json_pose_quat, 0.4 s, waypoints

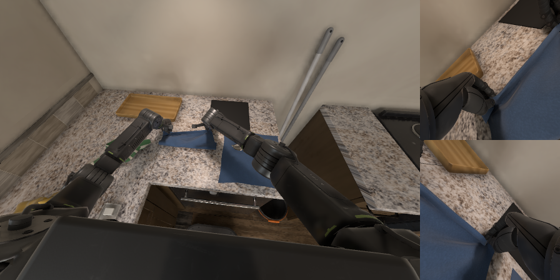R 624 73 933, -5 -1 -100, 98 20 -5, 0, tips 10 48 98, 17 47 105, 2 51 107, -11 43 102, -23 44 92. L 585 282 936, -11 0 -99, -99 -1 11, 0, tips 11 -40 101, 19 -46 105, 3 -48 106, -11 -42 102, -23 -44 92. Base. Head 6 54. Camera 127 9 1540, 58 6 -81, 10 -100 0
{"right": {"position": [0.624, 0.073, 0.933], "rotation": [0.016, -0.634, -0.773, 0.019], "gripper": 0.000, "thumb": [0.010, 0.048, 0.098], "index": [0.017, 0.047, 0.105], "middle": [0.002, 0.051, 0.107], "ring": [-0.011, 0.043, 0.102], "little": [-0.023, 0.044, 0.092]}, "left": {"position": [0.585, 0.282, 0.936], "rotation": [0.039, 0.709, -0.704, -0.036], "gripper": 0.000, "thumb": [0.011, -0.040, 0.101], "index": [0.019, -0.046, 0.105], "middle": [0.003, -0.048, 0.106], "ring": [-0.011, -0.042, 0.102], "little": [-0.023, -0.044, 0.092]}, "base": [0.000, 0.000, 0.000], "head": [0.100, 0.948]}

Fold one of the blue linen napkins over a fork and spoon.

{"right": {"position": [0.628, 0.073, 0.933], "gripper": 0.019, "thumb": [0.014, 0.020, 0.105], "index": [0.018, 0.052, 0.105], "middle": [0.004, 0.051, 0.106], "ring": [-0.011, 0.051, 0.102], "little": [-0.023, 0.054, 0.092]}, "left": {"position": [0.588, 0.282, 0.935], "gripper": 0.015, "thumb": [0.013, -0.026, 0.105], "index": [0.018, -0.052, 0.105], "middle": [0.004, -0.051, 0.105], "ring": [-0.011, -0.051, 0.102], "little": [-0.023, -0.054, 0.092]}}
